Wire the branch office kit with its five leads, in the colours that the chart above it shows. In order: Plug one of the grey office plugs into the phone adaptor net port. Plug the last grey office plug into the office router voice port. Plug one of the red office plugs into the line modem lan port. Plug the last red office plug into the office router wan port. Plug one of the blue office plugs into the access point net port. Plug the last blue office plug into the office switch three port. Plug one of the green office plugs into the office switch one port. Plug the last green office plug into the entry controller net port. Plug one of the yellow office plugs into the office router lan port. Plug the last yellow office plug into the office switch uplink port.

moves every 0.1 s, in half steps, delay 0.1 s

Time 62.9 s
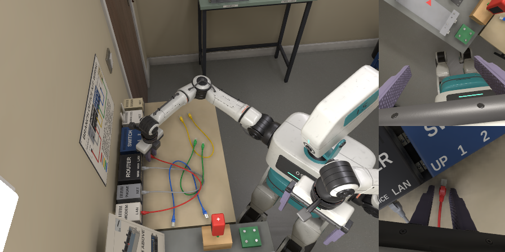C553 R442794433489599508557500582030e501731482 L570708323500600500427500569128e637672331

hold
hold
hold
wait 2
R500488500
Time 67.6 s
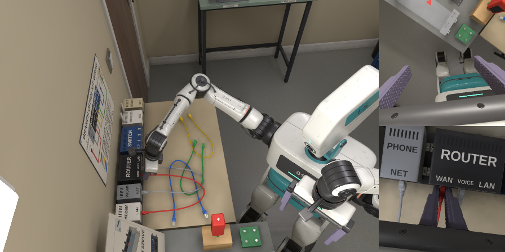C553 R438786404471596497492500600012e498716469 L570708323500600500427500569128e637672331

R499498502
R503498502500500503500
R503498502500500500500
hold
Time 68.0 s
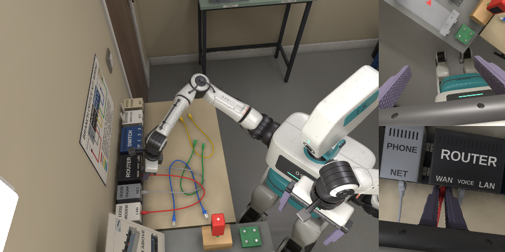C553 R438786404468595497492500600012e499717470 L569708323500600500427500569128e637672331

hold
R502498501
R499500502500502500510
hold
hold
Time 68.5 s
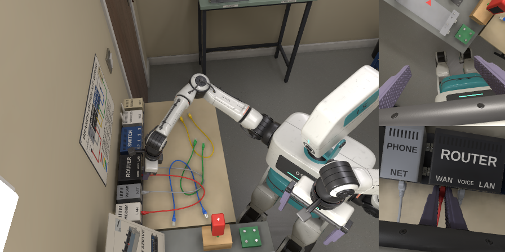C553 R438786404469595497493501600014e499717470 L570708323500600500427500569128e637672331

hold
R501496498
R503486500
R506474502
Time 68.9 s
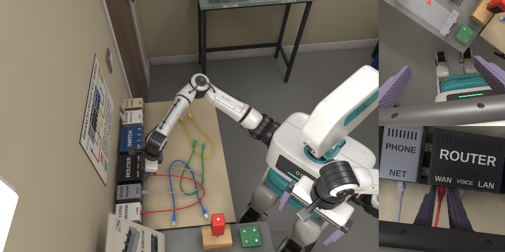C553 R438786404469595497493501600022e499716470 L570708323500600500427500569128e637672331

R520464510500500497500
R535462520501498496514
R558474537502498491500
R574486549503500487500e514550554
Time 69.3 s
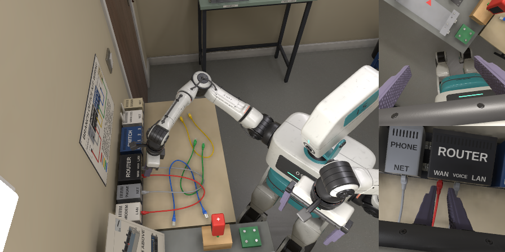C553 R444778407471596497492501600022e502718476 L570708323500600500427500569128e637672331

R581494555501500486500
R583496556503500487500
R581498555503500487500
R574502549503500487500
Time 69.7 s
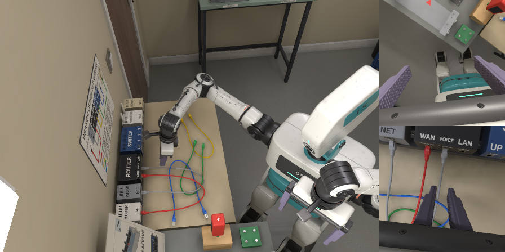C553 R462776419479598497492501600022e504739487 L570708323500600500427500569128e637672331

R548506532503500490500e500562503 Le501500498
R527508518503502492500e505512506
R519508512e507496510
R513504510e506498509
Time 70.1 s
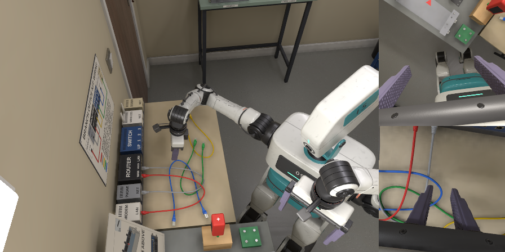C553 R471777425485599498493501600036e505748488 L570708323500600500427500569128e638672331

R505502506501500498500
hold
hold
hold
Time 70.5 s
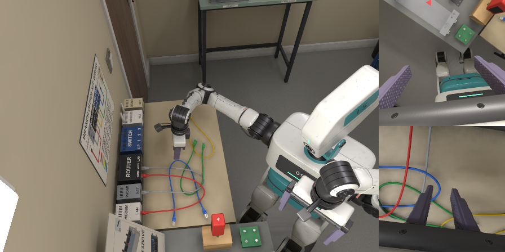C553 R473778426486599499493500600036e505747488 L570708323500600500427500569128e637672331

R501514498500500500490
R504528498
R505542496
R506550495
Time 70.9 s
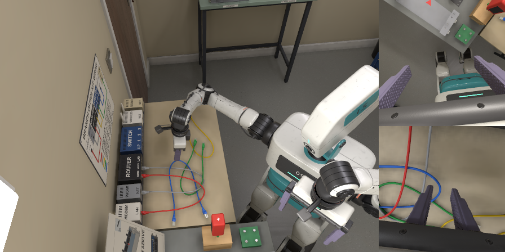C553 R473782426486599499492500600034e506750489 L570708323500600500427500569128e637672331

R505548496
R503540500
R503528500
R500518500500500500474
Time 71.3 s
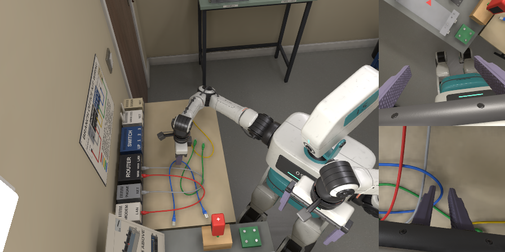C553 R474792425486599499492500600026e508755491 L570708323500600500427500569128e637672331

hold
R500502500
hold
hold
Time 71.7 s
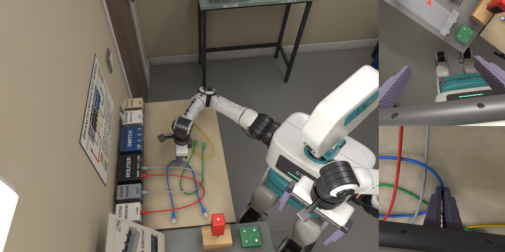C553 R474793425486599499493500600004e508755491 L570708323500600500427500569128e637672331

hold
R493498512
R485494526e510508507
R474492541
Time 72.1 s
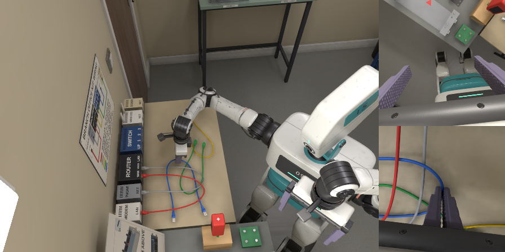C553 R472792428486599498492500600004e509757492 L570708323500600500427500569128e637672331

R467490553
R463490562e517518511
R462492566e519508515
R462496569e521500519
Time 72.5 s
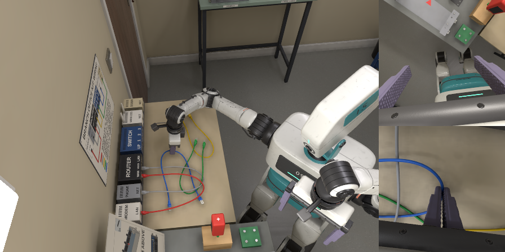C553 R465791441487599498492501600004e513761494 L570708323500600500427500569128e637672331

R461498571e519498517
R461498571e516500512
R460498572e513500510
R462500572e508502506
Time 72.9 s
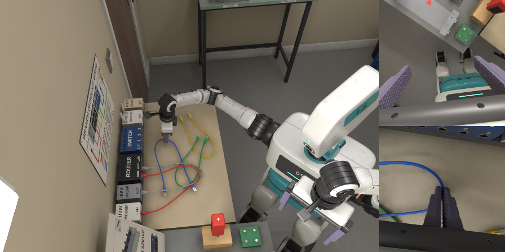C553 R456790457487599498492501600004e517760497 L570708323500600500427500569128e637672331

R466500574
R472500579
R480502583
R483502585
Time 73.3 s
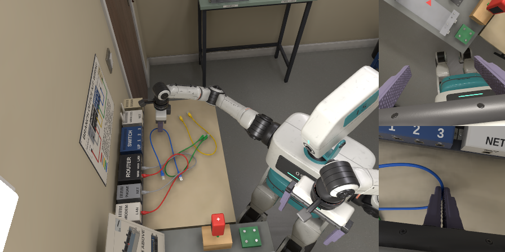C553 R450790474487599498492501600004e519762498 L570708323500600500427500569128e637673331

R484502586504500501500
R486504590
R488506594
R489506593e508492506
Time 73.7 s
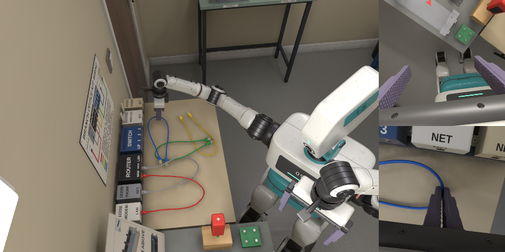C553 R447791494487599499492500600004e520763499 L570708323500600500427500569128e637673331

R492506592e504488505
R492506592
R490508588
R490512578
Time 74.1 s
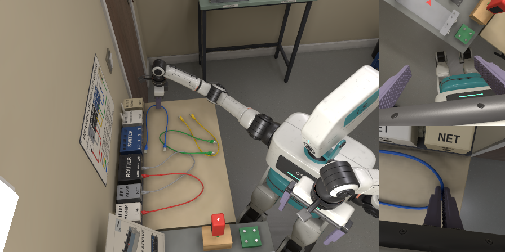C553 R445793514487599499492500600004e520760500 L570708323500600500427500569128e637672331

R493516568
R494516551
R494512534
R496512522
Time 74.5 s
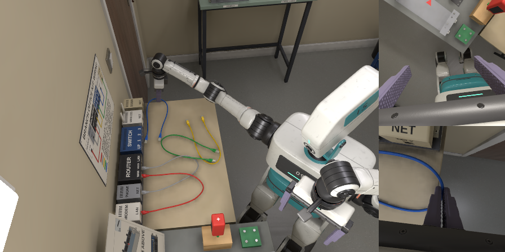C553 R444795525487599498492501600004e517756498 L570708323500600500427500569128e637672331

hold
hold
R498500499
hold
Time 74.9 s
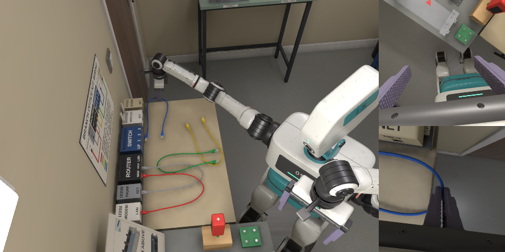C553 R444796527486599500492499600004e518757499 L570708323500600500427500569128e637672331

hold
hold
R498500499
R498500499499500502500
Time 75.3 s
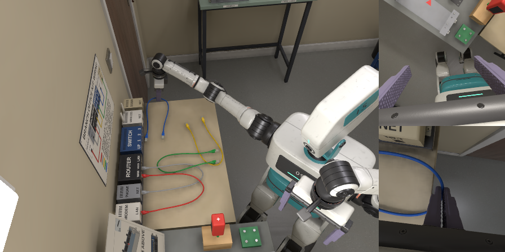C553 R444796526486599500492499600004e518757499 L570708323500600500427500569128e637672331

R498500499
hold
hold
hold
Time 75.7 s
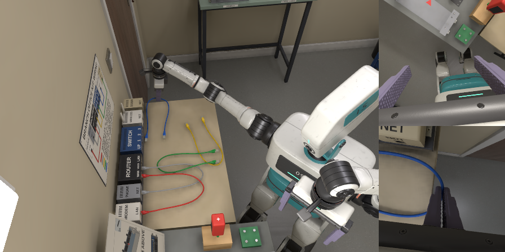C553 R444796526486599499492500600004e518757499 L570708323500600500427500569128e637672331

R501496498498498499500
R503492500498496499500
R506492499500488500500
R511494499502480501500
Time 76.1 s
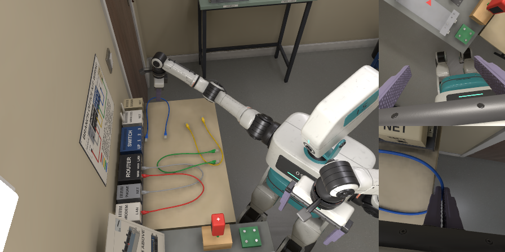C553 R445795526486599498488500599004e517756499 L570708323500600500427500569128e637672331

R514498498500476500500
R512500497500476500500
R510502497500482500500
R508500499500486500500
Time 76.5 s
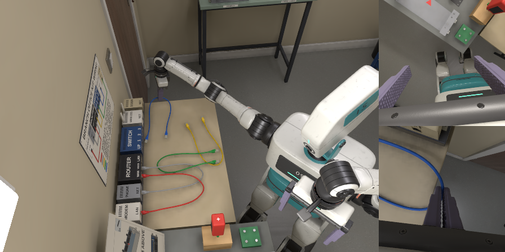C553 R447795525486599496472500596004e519758500 L570708323500600500427500569128e637672331

hold
hold
hold
hold
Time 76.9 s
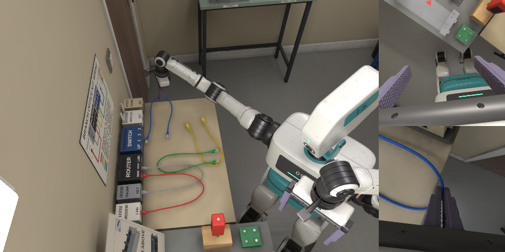C553 R448794525487599496469500595004e519758500 L570708323500600500427500569128e637672331

hold
R500502500
hold
R500500503
